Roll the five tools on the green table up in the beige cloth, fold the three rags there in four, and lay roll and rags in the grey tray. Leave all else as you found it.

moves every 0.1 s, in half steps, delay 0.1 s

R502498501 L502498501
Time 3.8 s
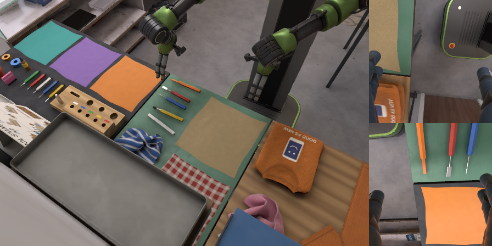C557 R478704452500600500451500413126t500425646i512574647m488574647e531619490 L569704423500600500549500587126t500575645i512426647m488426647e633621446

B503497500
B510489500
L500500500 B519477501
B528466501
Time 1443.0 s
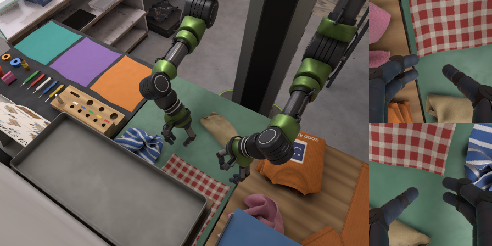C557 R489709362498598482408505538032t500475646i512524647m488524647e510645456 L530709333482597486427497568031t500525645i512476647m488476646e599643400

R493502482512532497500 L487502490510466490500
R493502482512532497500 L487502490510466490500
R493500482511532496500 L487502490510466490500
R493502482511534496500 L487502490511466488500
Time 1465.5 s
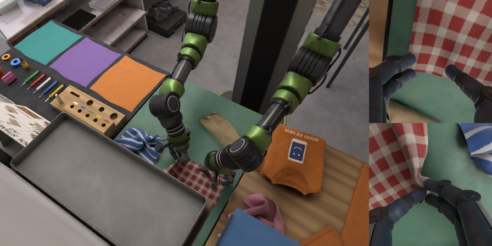C557 R488723355495600496439500579000t500484644i512500645m488498646e511658452 L522727336501600499406502533040t500529646i512472647m488472647e591653396

R502500501
hold
L500500503
hold
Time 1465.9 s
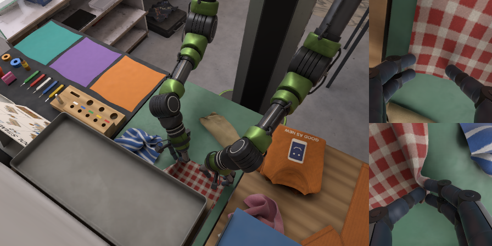C557 R488724355495600496439500579000t500484644i512500645m488498646e511658452 L522728336501600499406502533040t500529646i512472647m488472647e591653396

hold
L502504501
L502510501
L502514501
L502514501
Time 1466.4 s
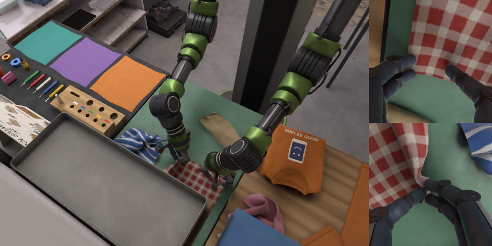C557 R488724355495600496439500579000t500484644i512500645m488498646e511658452 L522729336501600499406502533040t500529646i512472647m488472647e591653396

L502510501
L502508501500500500500
hold
R500500500
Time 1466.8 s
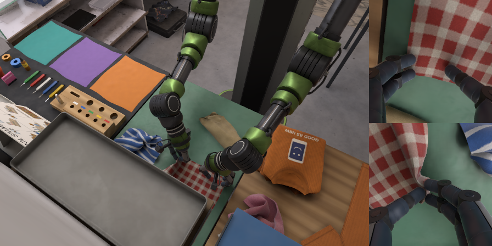C557 R488724356494600496439500579000t500484644i512500645m488498646e511658452 L522729336501600499406501533039t500528645i512472647m488472647e591652396

hold
L503508502t500497501i500504500m500504500
Lt500496500i500505500m500505500
L502508504
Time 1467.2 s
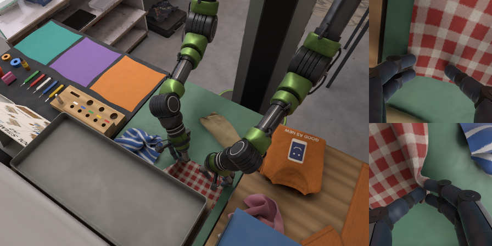C557 R488724355495600496439500579000t500484644i512500645m488498646e511658452 L522729335500600499406500533035t500527645i512474646m488474646e591652395

L502508504t500495500i500505500m500505500
L499508504i500505500m500505500
Lt500496500
L499508504t500496500i500504500m500504500
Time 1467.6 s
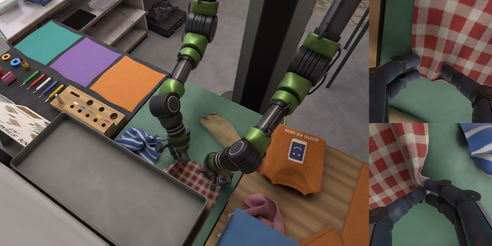C557 R488724355495600496439500579000t500484644i512500645m488498646e511658452 L521729336500600499406501533026t500522645i512479646m488479646e590652395

L501508506i500504500m500504500
L501508506t500497500i500504500m500504500
L501508506t500497501i500504501m500504501
L501508506t500497501i500504501m500504501
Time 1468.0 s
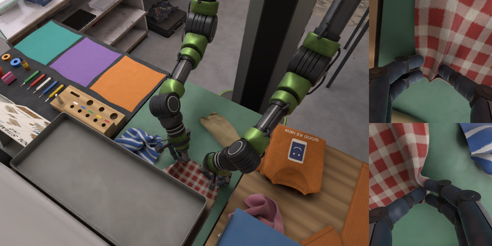C557 R488724355495600496439500579000t500484644i512500645m488498646e511658452 L520729336500600499406501533017t500518645i512484646m488484646e590652395

L501508506t500497501i500504501m500504501
L501508506t500496500i500505500m500505500
L499508504t500496500i500505500m500505500
L499508504t500496500i500505500m500505500
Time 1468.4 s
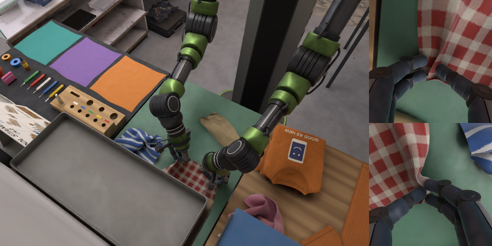C557 R488724355495600496439500579000t500484644i512500645m488498646e511658452 L520729336501600499406501533008t500514645i512489647m488489647e589652395

L498508506t500496501i500505500m500505500
Li500505500m500505500
L500510507t500495500i500506499m500506499
L501510506t500499499i500502499m500506499
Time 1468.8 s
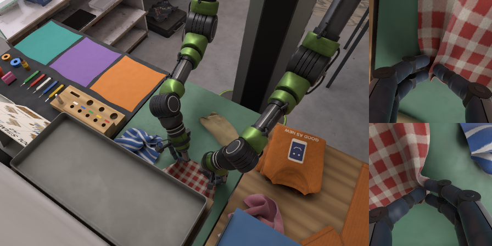C557 R488724355494600496439500579000t500484644i512500645m488498646e511658452 L519729336501600499406501533003t500512646i512490648m488491647e589651395

L501510506m500507499
Lt500496498i500504498m500504498
Lt500490496i500508497m500507497
Lt500485494i500512495m500510495
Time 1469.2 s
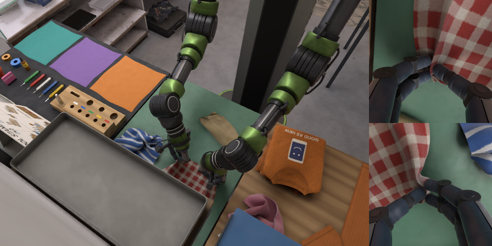C557 R488724355495600496439500579000t500484644i512500645m488498646e511658452 L519729336501600499406501533001t500511645i512492646m488495647e589651395

Lt500484493i500512495m500511495
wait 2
R502494501 L505496504498500499500
R502488501500498500500 L506484505497500500500
R503484502500496500500 L509472504494500501500
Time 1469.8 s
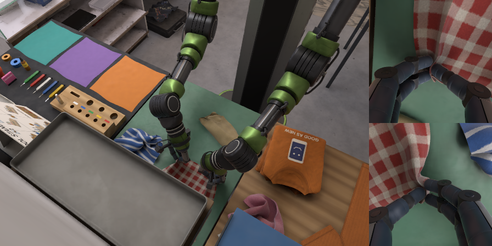C557 R488723355495600496439500579000t500484644i512500645m488498646e511658452 L519729337501600499406501533000t500509644i512495646m488495646e589652396

R503482502 L509464504494500501500
R503482502500496500500 L506462505494500501500
R503482502500496500500 L506464505494500501500
R502484501500494500500 L505464504494500501500
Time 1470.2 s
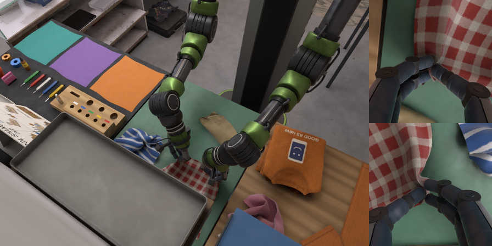C557 R488720356495600496437500578000t500484644i512500645m488498646e511658452 L520724337500600496406502533000t500509644i512495646m488495646e592654399

R503484500 L508466503494500501500
L505476504496500499500
R502492501
hold
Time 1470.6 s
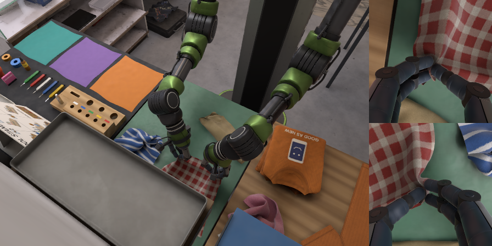C557 R489718355495600496435500576000t500484644i512500645m488498646e511658452 L521718337500600492406503533000t500509644i512495646m488495646e594656401

hold
hold
hold
hold
R505478506496500502500 L504476505496500502500
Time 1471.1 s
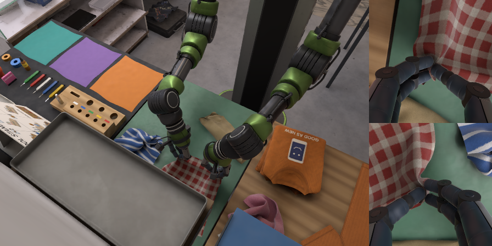C557 R488718355495600496435500576000t500484644i512500645m488498646e511658452 L521718337501600492406503533000t500509644i512495646m488495646e594656401

R507458510492500504500 L507456510494500505500
R510440517491500506500 L508440516491500506500
R511436518491500506500 L510436520491500506500
R511436518491500506500 L510436520491500506500
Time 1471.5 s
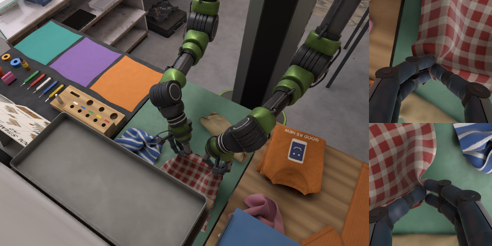C557 R490710357492599491435502576000t500484644i512500645m488498646e513660457 L522710339498599488406502533000t500509644i512495646m488495646e597658406

R511438518491500506500 L511436518491500506500
R510438520488500506500 L511438518489500504500
R511436521488500506500 L513436520488500506500
R513436522488500506500 L513436522488500506500
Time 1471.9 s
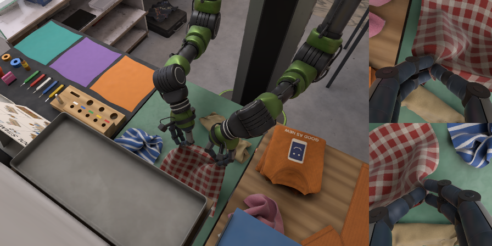C557 R491699360489598484435505576000t500484644i512500645m488498646e515662462 L523699342494598481406501533000t500509644i512495646m488495646e600660410

R515436524490500507500 L515436524488500506500
R515438524490500507500 L515438524488500506500
R513440522490500507500 L513440522488500506500
R511442521491500506500 L510442523491500506500
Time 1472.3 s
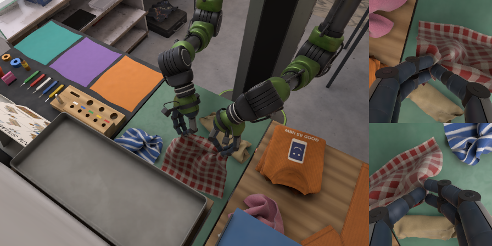C557 R493688364485596478435507576000t500484644i512500645m488498646e517663467 L526688346490596474406499533000t500509644i512495646m488495646e604662415

R511444521491500506500 L511444521491500506500
R511446521491500506500 L510446520492500504500
R511448521492500504500 L511448518492500504500
R511450518492500504500 L511450518492500504500
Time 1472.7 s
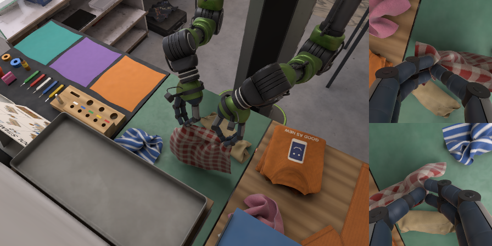C557 R495679367482594473435509575000t500484644i512500645m488498646e519664470 L527679349488594469406498533000t500509644i512495646m488495646e605663417

R510452517492500504500 L510454517492500504500
R507468510 L508468513495500504500
R505484506
hold
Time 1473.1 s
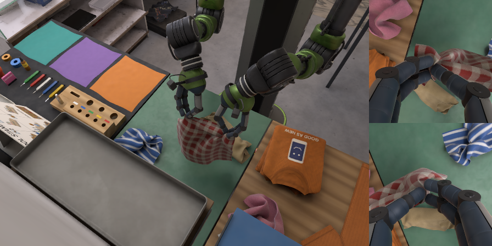C557 R496672369480593469434511575000t500484644i512500645m488498646e519664472 L529673351485593466406497533000t500509644i512495646m488495646e606663418

hold
hold
R500498503
R500498503
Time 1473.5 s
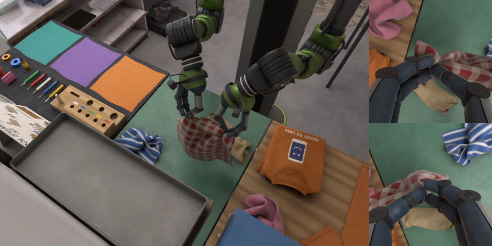C557 R496673369480593469434511575000t500484644i512500645m488498646e519664472 L528673351485593466406497533000t500509644i512495646m488495646e606663418

hold
hold
hold
hold
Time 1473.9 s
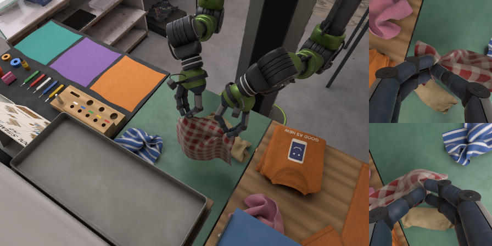C557 R496672369480593469434511575000t500484644i512500645m488498646e519664472 L529673351485593466406497533000t500509644i512495646m488495646e606663418

hold
hold
hold
hold
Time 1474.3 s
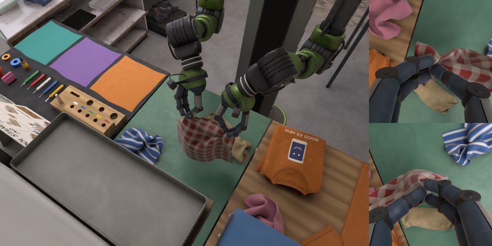C557 R496672369480593469434511575000t500484644i512500645m488498646e519664472 L528673351485593466406497533000t500509644i512495646m488495646e606663418

hold
hold
hold
hold
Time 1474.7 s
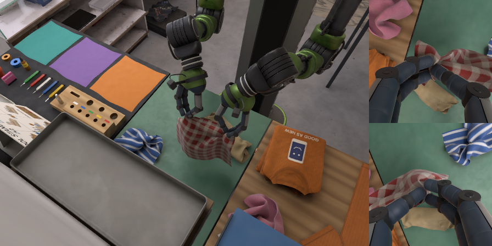C557 R496672369480593469434511575000t500484644i512500645m488498646e519664472 L528673351485593466406497533000t500509644i512495646m488495646e606663418

hold
hold
hold
hold
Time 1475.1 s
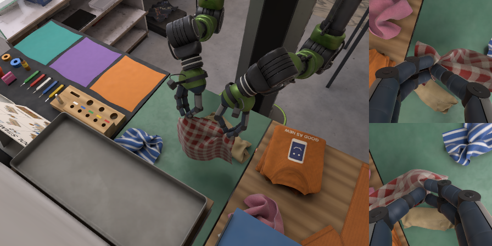C557 R496672369480593469434511575000t500484644i512500645m488498646e519664472 L528673351485593466406497533000t500509644i512495646m488495646e606663418

hold
hold
hold
hold
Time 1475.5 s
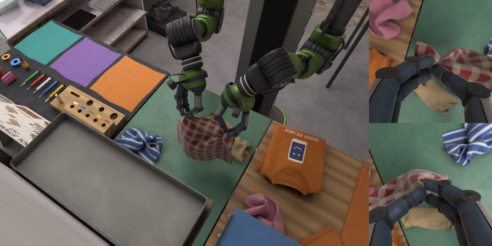C557 R496672369480593469434511575000t500484644i512500645m488498646e519664472 L528673351485593466406497533000t500509644i512495646m488495646e606663418

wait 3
R504490508499500502500 L505490506
R506482515 L510482513497500500500
R510480523496500502500 L515478519
R513482530 L518482526496500502500
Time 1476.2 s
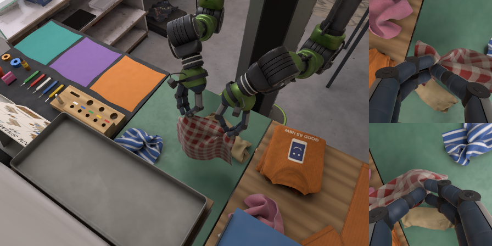C557 R497671370480593469434511575000t500484644i512500645m488498646e520664473 L529671352485593465406497533000t500509644i512495646m488495646e607663419

R516488535 L520488533
R518494536 L521496536
R511510521 L513510522
R502526504 L505526504
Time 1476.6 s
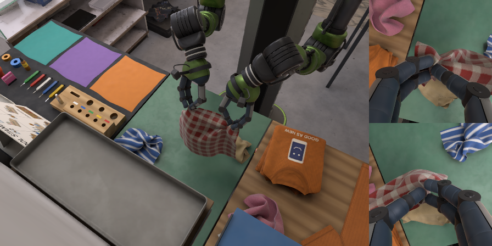C557 R499669376479592467434512574000t500484644i512500645m488498646e521665478 L532669357485592464406497533000t500509644i512495646m488495646e611664423

R494534488503500500500 L494534488503500500500
R489532482 L490534480504500498500
R487528478504500498500 L487528478
R485524476 L487524475504500498500
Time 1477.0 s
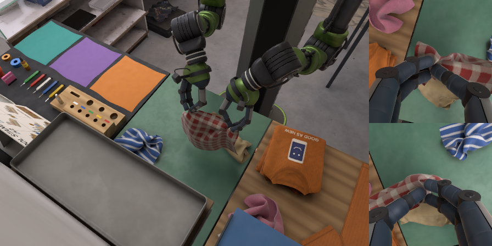C557 R498675374480593469434511575000t500484644i512500645m488498646e521665477 L531675356485593466406497533000t500509644i512495646m488495646e610664422

R485520474504500498500 L485520474
R485520474 L486520472504500498500
R486520472504500498500 L486520472
R485522474 L486522472504500498500
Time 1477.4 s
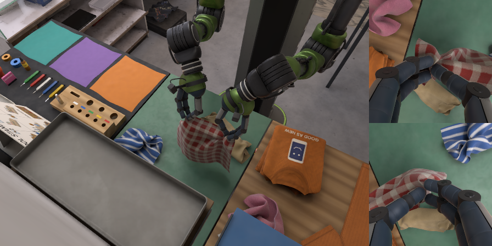C557 R496679369481594471434510575000t500484644i512500645m488498646e519664473 L529679351486594468406498533000t500509644i512495646m488495646e607663419

R485522474504500498500 L485524474
R487526475 L485524474504500498500
R487526475504500498500 L487526475
R485528476 L487526475502500497500
